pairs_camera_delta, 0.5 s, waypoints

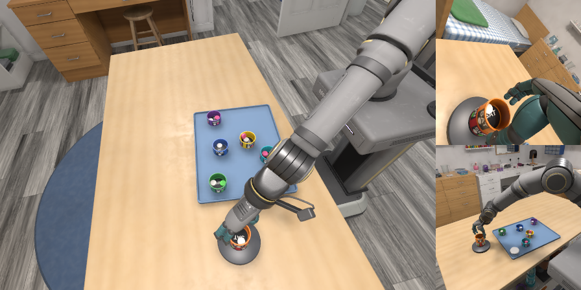R 48 192 493, 6 59 81, -87 42 -24, 59, tips 12 2 104, 21 74 106, 5 74 105. Base. Camera 606, -6 -59 -81

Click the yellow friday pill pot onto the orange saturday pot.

position x=+32 y=-154 z=+131 rotation rx=+0.8 ry=+4.3 rz=+5.7 grip=+5 thumb thumb_x=+0 thumb_y=-2 thumb_z=+0 index index_x=-1 index_y=+4 index_z=+0 middle middle_x=+0 middle_y=+4 middle_z=+0 | base forward=+0 left=+0 turn_left=+0.0
